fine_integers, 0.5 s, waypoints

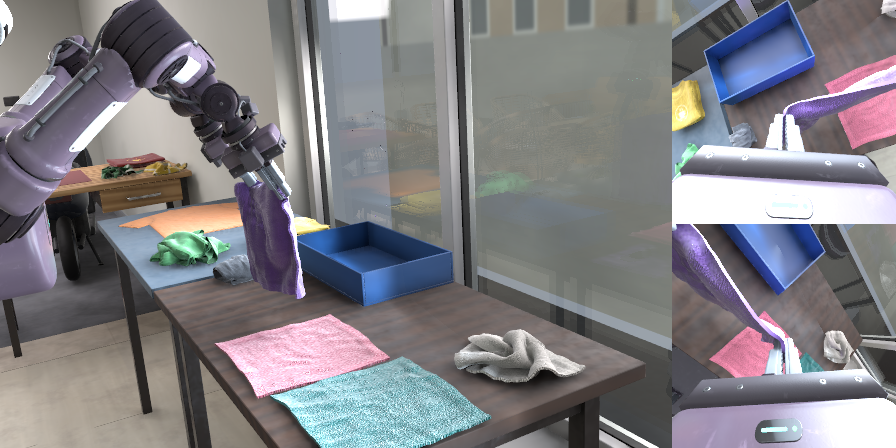R 552 -71 296, 50 0 -87, 71 -57 41, 3. L 551 111 296, 50 0 -86, -43 -87 -25, 4. Base. Camera 93 -1245 544, 42 87 -25, 89 -45 -8
55187,-7101,29621,25044,13080,6733,280,55140,11094,29585,-28084,7449,-7579,387,0,0,0

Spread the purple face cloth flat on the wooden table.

55190,-7026,29631,25022,13071,6751,24,55141,11183,29571,-28063,7477,-7570,0,-4747,9238,16
